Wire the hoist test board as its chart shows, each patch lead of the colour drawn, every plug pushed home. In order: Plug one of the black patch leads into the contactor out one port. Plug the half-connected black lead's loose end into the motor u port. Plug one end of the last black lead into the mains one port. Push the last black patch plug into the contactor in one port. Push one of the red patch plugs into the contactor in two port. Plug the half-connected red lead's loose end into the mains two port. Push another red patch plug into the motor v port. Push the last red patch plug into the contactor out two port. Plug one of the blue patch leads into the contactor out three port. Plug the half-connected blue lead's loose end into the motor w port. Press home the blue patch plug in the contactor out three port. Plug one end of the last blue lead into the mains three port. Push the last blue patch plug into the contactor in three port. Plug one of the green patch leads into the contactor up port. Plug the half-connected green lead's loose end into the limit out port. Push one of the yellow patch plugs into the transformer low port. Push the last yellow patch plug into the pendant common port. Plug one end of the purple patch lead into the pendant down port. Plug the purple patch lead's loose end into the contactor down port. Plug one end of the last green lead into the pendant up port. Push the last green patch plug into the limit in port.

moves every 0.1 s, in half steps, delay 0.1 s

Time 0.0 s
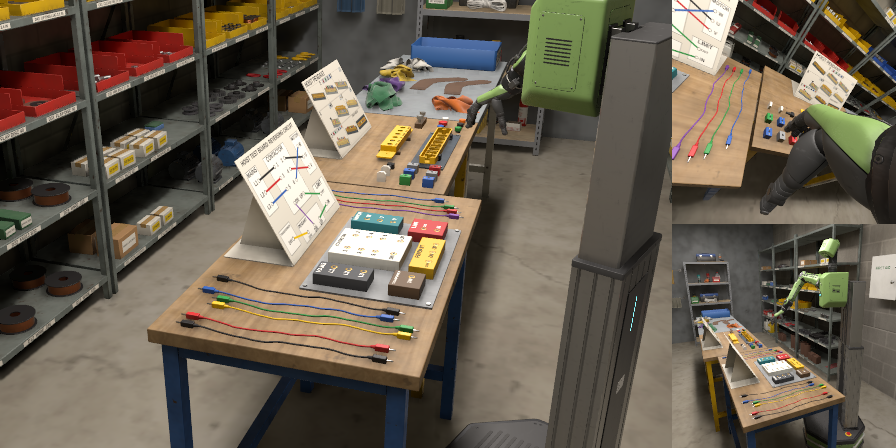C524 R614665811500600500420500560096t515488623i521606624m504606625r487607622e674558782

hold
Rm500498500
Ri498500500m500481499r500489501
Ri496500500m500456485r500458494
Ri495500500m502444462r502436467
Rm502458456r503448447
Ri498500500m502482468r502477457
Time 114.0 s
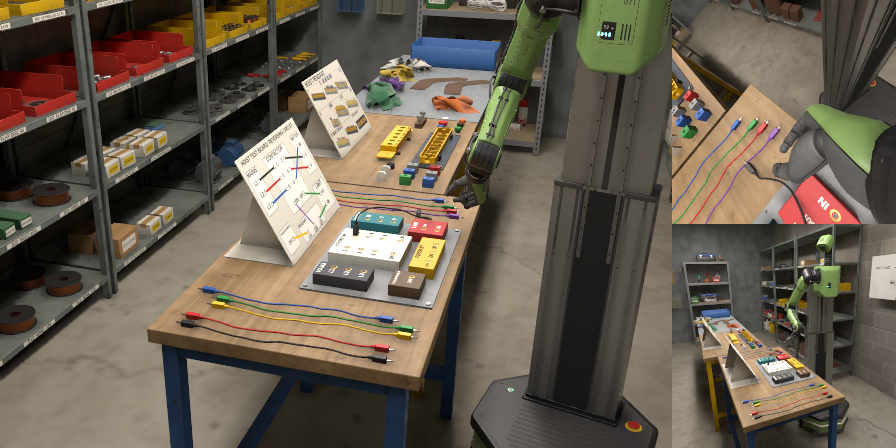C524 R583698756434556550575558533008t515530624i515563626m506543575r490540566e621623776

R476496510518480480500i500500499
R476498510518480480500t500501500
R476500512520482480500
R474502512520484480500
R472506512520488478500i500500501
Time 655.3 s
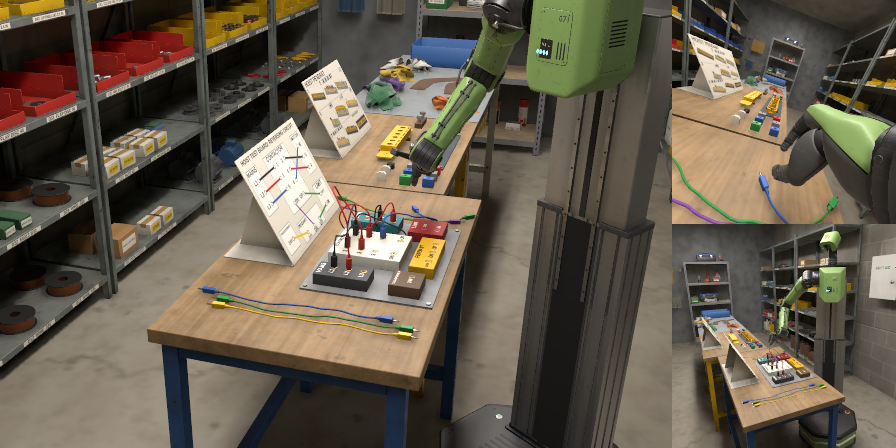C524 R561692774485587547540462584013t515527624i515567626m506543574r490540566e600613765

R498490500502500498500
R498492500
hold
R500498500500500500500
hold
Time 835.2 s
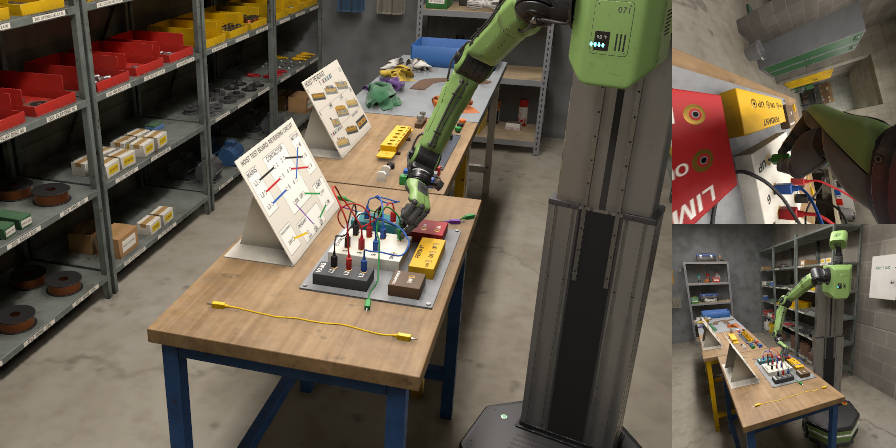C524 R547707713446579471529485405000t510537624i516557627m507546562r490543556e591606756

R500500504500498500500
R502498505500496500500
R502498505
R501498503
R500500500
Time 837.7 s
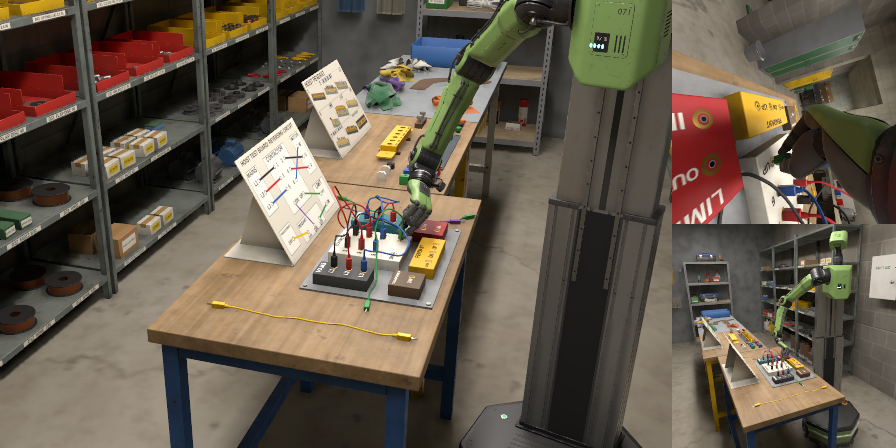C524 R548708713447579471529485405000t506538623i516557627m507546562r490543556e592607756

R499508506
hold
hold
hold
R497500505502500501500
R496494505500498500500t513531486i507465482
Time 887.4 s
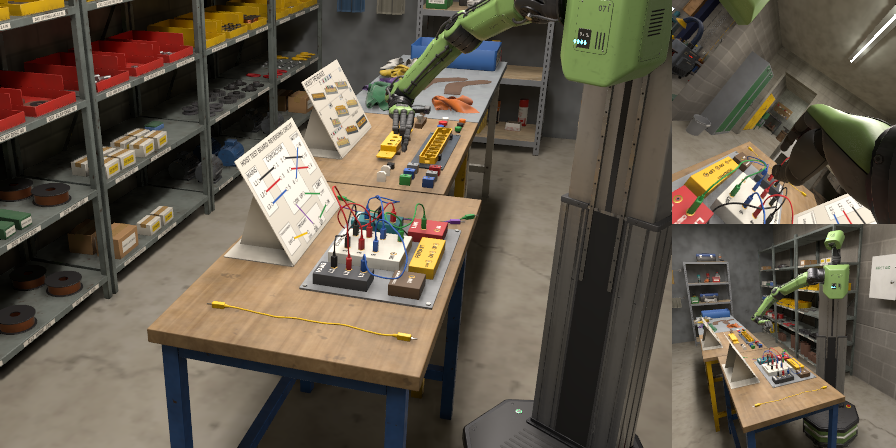C524 R548660752496575434499433425013t515527624i515567625m506544574r490540566e586589774

R498496502500500498500
hold
hold
R500500498
hold
B500500502
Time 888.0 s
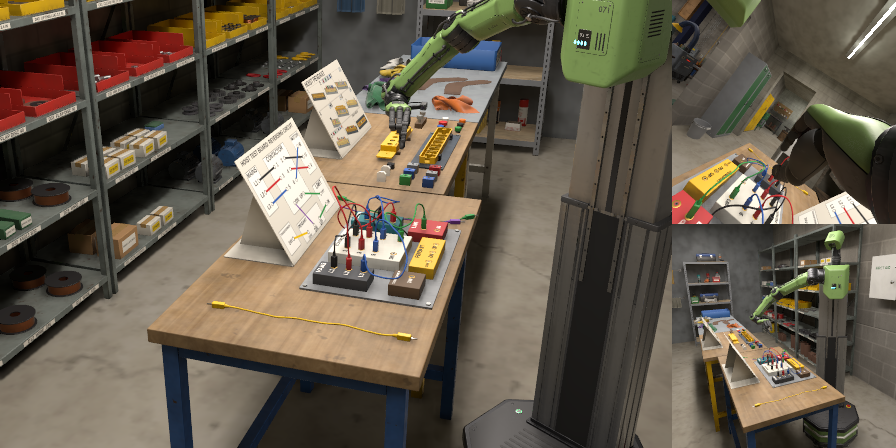C524 R547659753498575433498433425013t515527624i515567625m506544574r490540566e585589774

B501500509
B503500519
B506500530
B507500539
R497498493 B509500548
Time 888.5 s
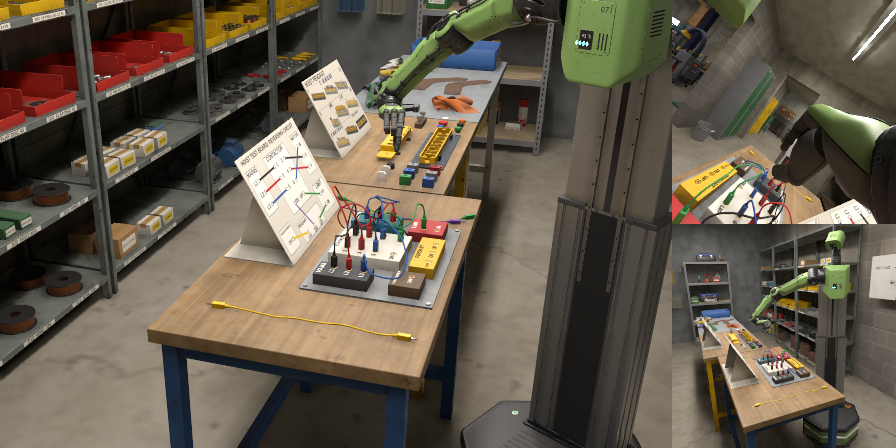C524 R540659742503574433504433426013t515527624i515567625m506544574r490540566e577589767

B510500556
B511501564
B512501571
R499500497 B514501575
B515501579
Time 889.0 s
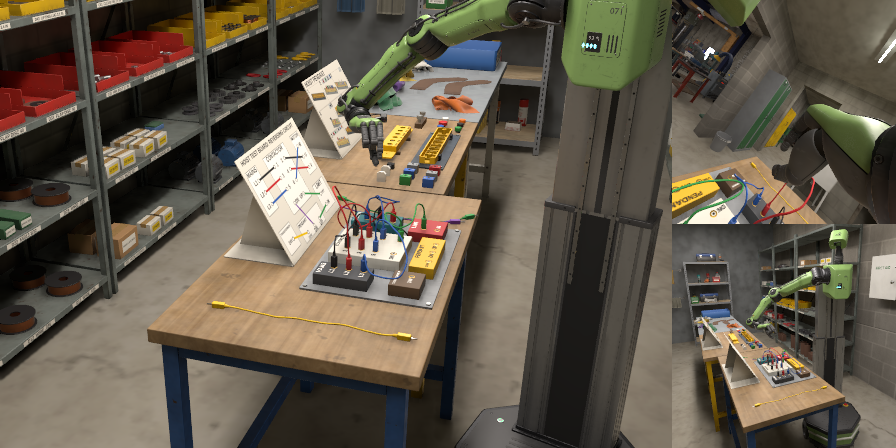C524 R526659708518575436521433428013t515527624i515567625m506544574r490540566e555589741

B515501581
B514501583
B514501583
B515501582
B515501579
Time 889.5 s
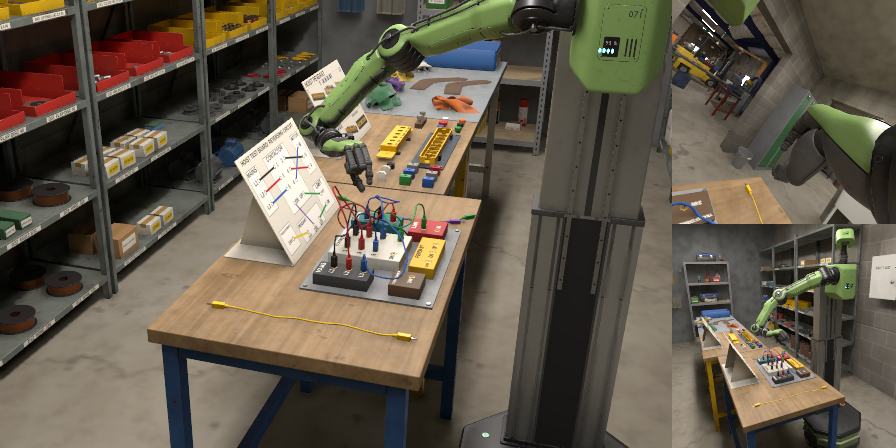C524 R519659661536575444541433438013t515527624i515567625m506544574r490540566e538589701

B514501576
B512501571
B511501565
B510501558
B509501549
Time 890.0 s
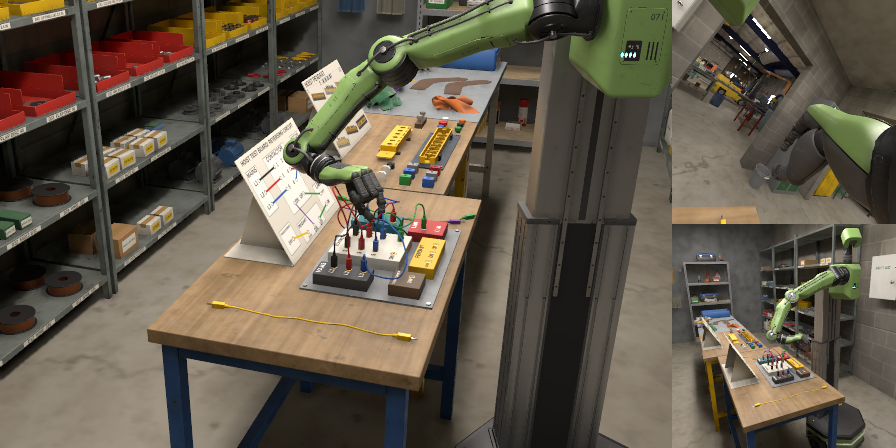C524 R525659622549575455556433450013t515527624i515567625m506544574r490540566e533589665

R499500503 B507501540
B506501531
B504500521
R500500504 B502500511
hold
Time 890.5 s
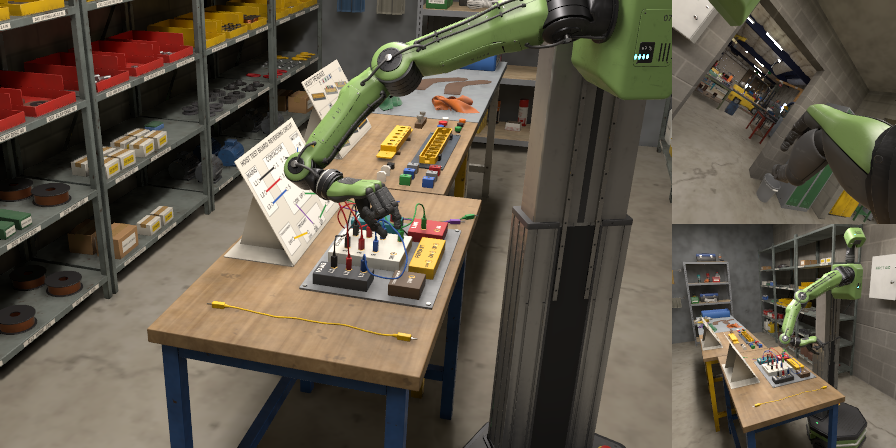C524 R530659607553575461560434456013t515527624i515567625m506544574r490540566e534589651

hold
hold
hold
hold
R502504499
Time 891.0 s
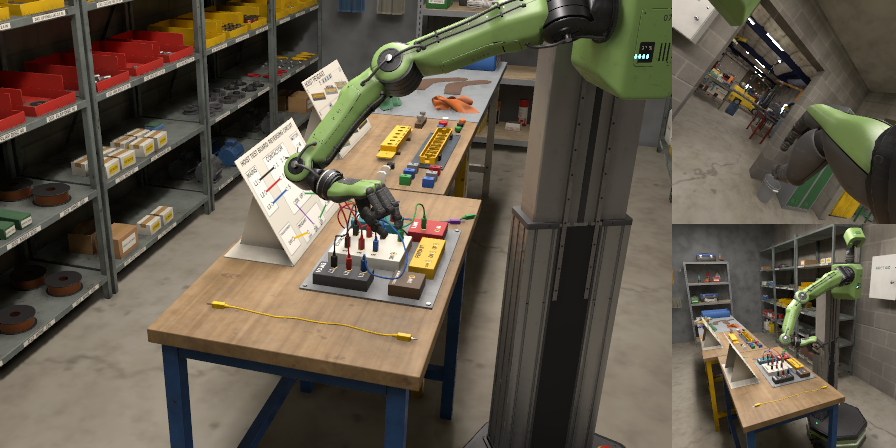C524 R530659607553575461560434456013t515527624i515567625m506544574r490540566e534589651

R501514502e500514500
R500526500e500526500
R498540501e500538500
R499552498e501546502
R500560500e502550504
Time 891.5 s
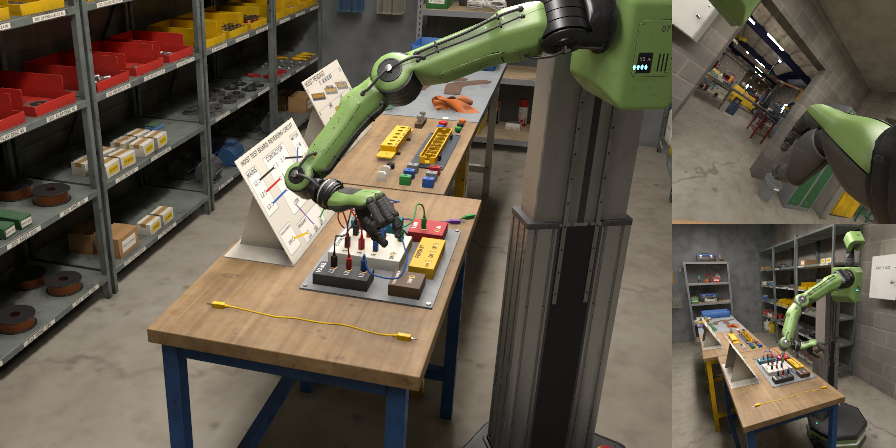C524 R530667607553575460560434456013t515527624i515567625m506544574r490540566e534597651

R500554500e501548502
R498550501e501546502
R497550499e500546500
R497550499e500546500
R497548499e500546500
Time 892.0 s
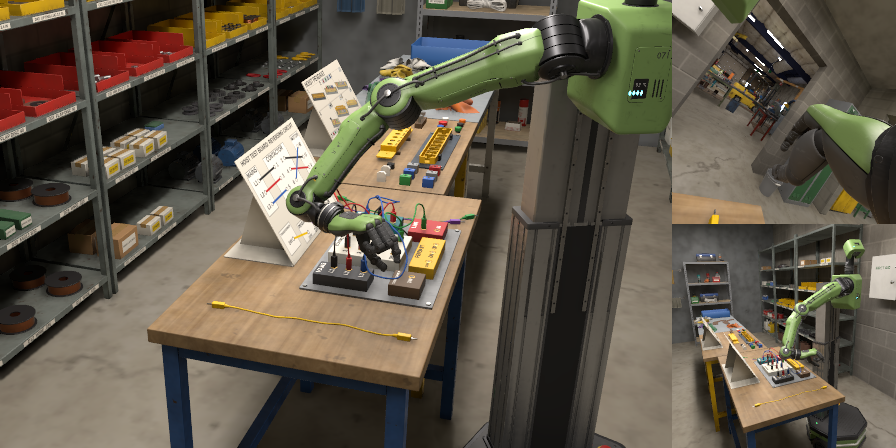C524 R531680607552575460560434455013t515527624i515567625m506544574r490540566e534610651

R497550499e500546500
R497550499e500546500
R498548501e500546500
R498544501e500544500
R500536500e498542496
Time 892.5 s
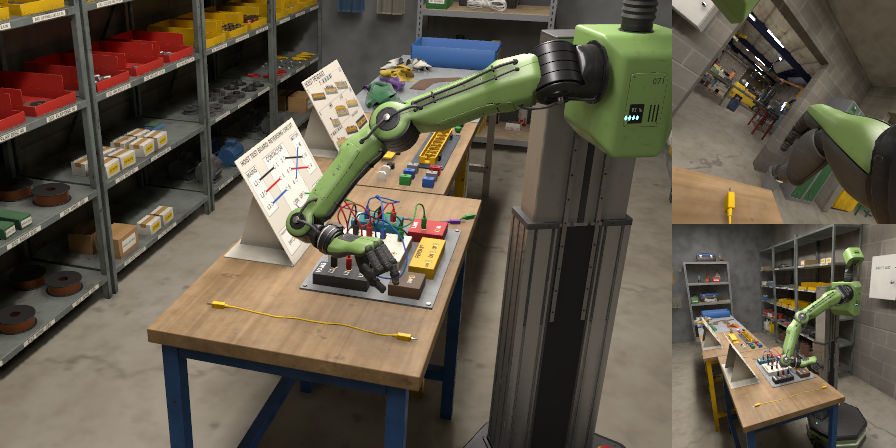C524 R530692607553575460560434456013t515527624i515567625m506544574r490540566e534622651

R499522498e498526496
hold
hold
hold
hold
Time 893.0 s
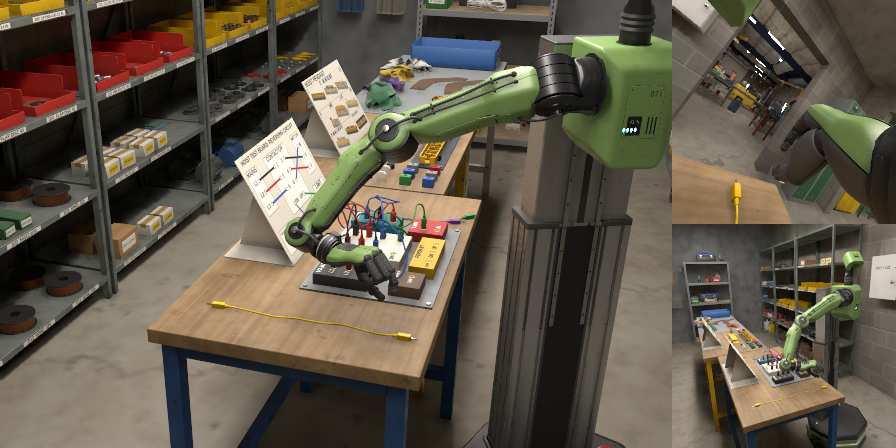C524 R530695607554575461560433456013t515527624i515567625m506544574r490540566e534625651

hold
R498502501504502498500
R498502501509504496500
R498502501515506493500
R496502502516508493500
R496504500518510492500
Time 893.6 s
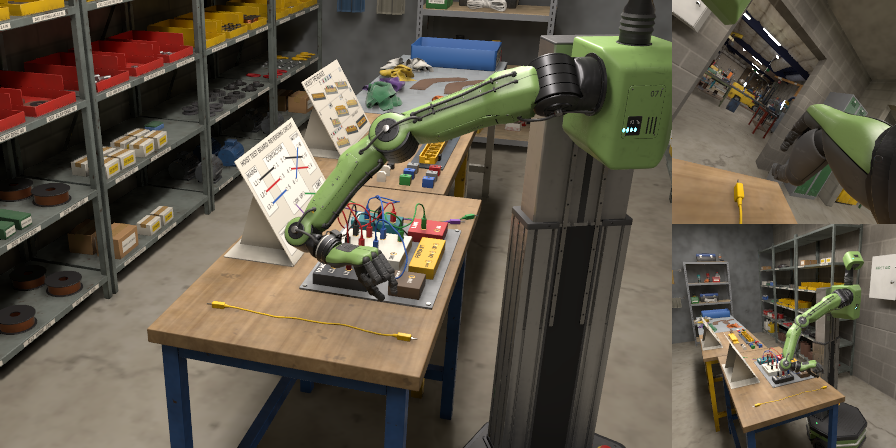C524 R530695607555576465557435449013t515527624i515567625m506544574r490540566e534626651

R496504500518510492500
R496504500519510489500
R496504500519510489500
R497506499518510492500
R497506499518510492500
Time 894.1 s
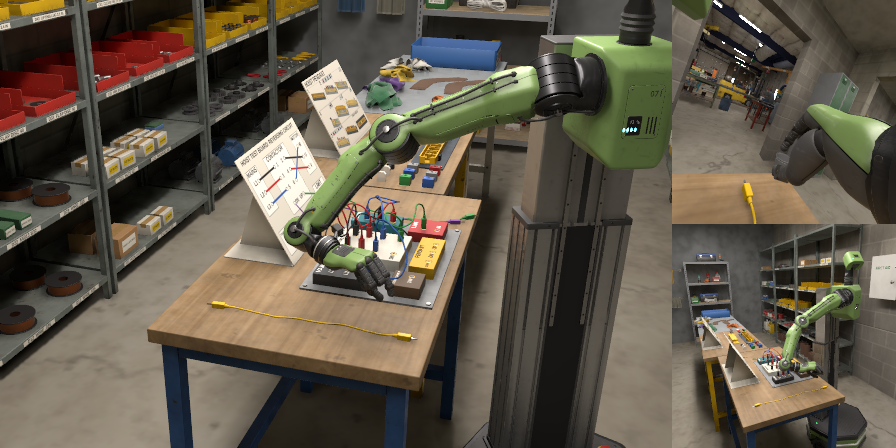C524 R529696608559576472546440434013t515527624i515567625m506544574r490540566e534626651

R496504500517510490500
R496504500517512490500
R496504500520512491500
R496502500522512490500
R494500501523512488500
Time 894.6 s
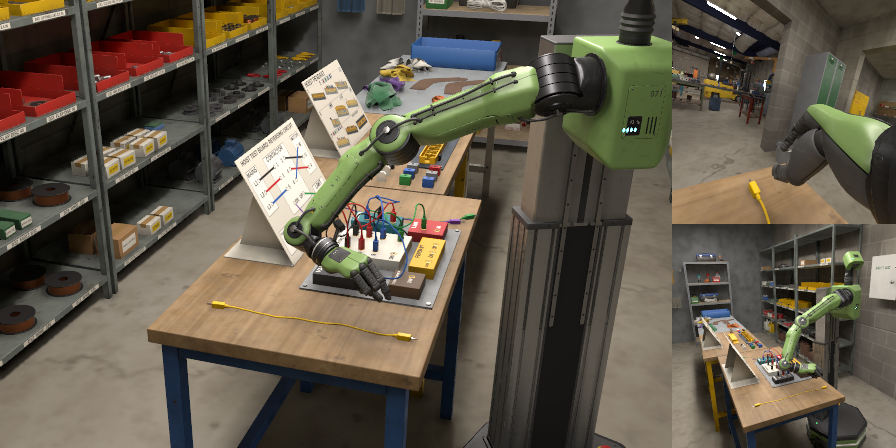C524 R527698608563575480534450420013t515527624i515567625m506544574r490540566e534626651

R495500502525512487500
R493500503525510487500
R492500501525510487500
R492500501525512487500
R492498501527514486500
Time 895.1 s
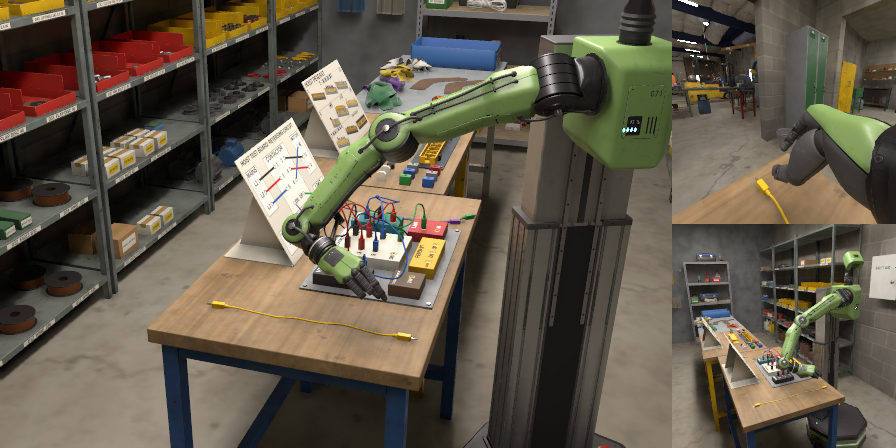C524 R526697608570570489519466408013t515527624i515567625m506544574r490540566e534625651

R492498501527514486500
R492498501525514487500
R494502501524514489500
R496508500524516489500
R497514499522518490500
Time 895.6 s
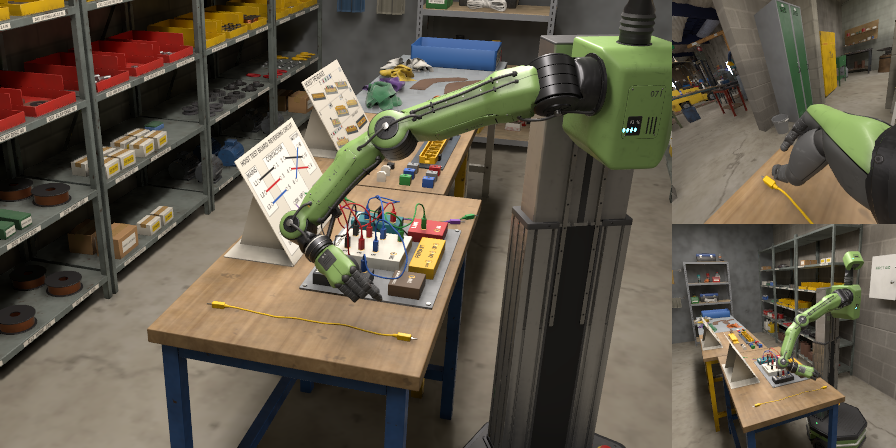C524 R524697609577563495504487401013t515527624i515567625m506544574r490540566e533624651

R500518500518518492500
R503526501515518495500
R506532499512518497500
R508536499509516500500
R510536498505514502500
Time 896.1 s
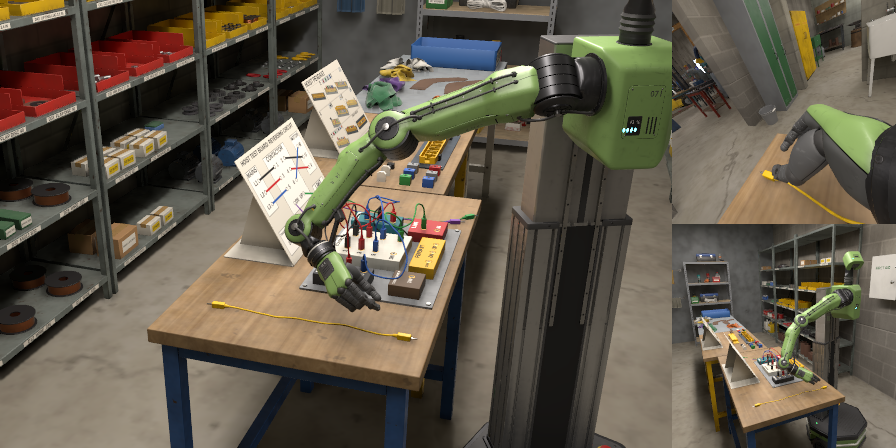C524 R525703609580559491487501401013t515527624i515567625m506544574r490540566e534626654

R510530498502510504500
R508522499502506504500
R504512500501504502500
hold
hold
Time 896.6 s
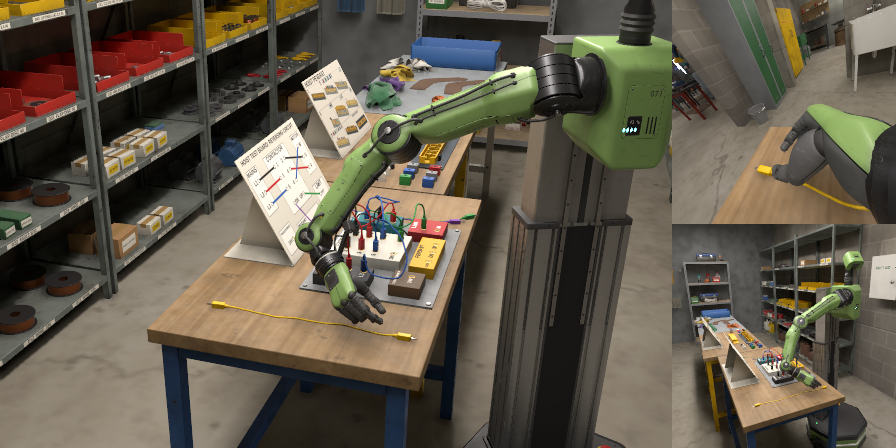C524 R527709608578561486480503402013t515527624i515567625m506544574r490540566e536628656

hold
R504502498
R506504499499502498500
R512506501498502496500
R512506501497502497500
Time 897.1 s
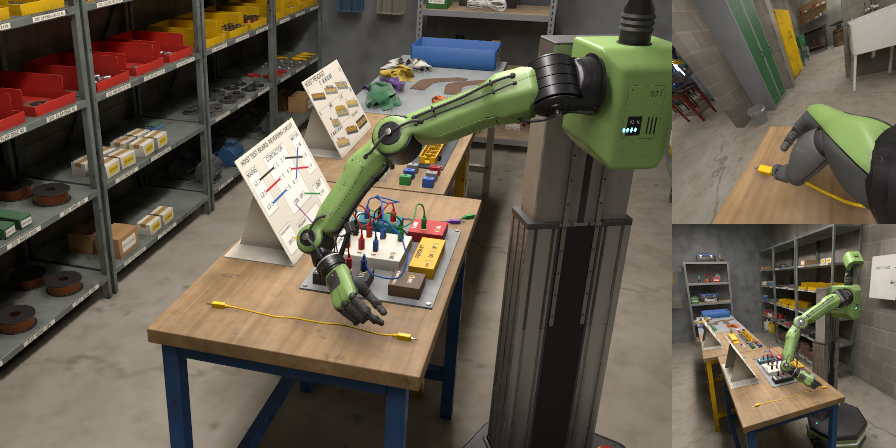C524 R528710608579560485479503402013t515527624i515567625m506544574r490540566e536629656

R513508499497502497500
R513508499498504496500
R515510500498504496500
R515510500498504496500
R517510499498504496500
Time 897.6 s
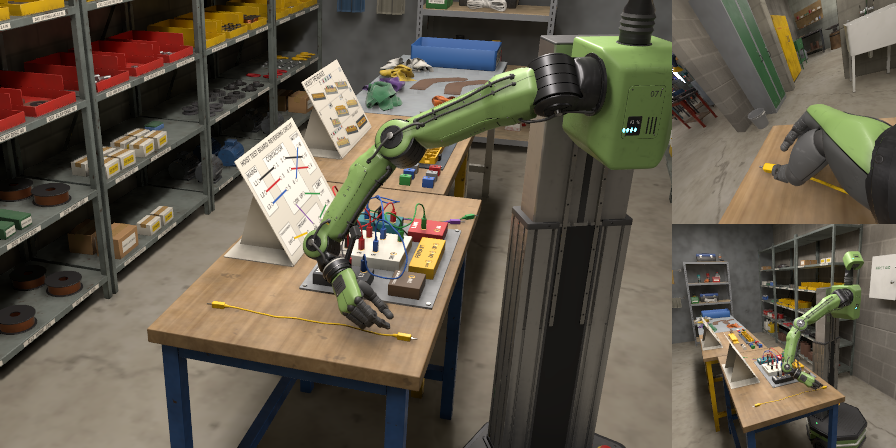C524 R531713608580557482477501403013t515527624i515567625m506544574r490540566e538632658

R517510499
R515510500497504499500
R514510498497504499500
R514510498
R512510497499502498500
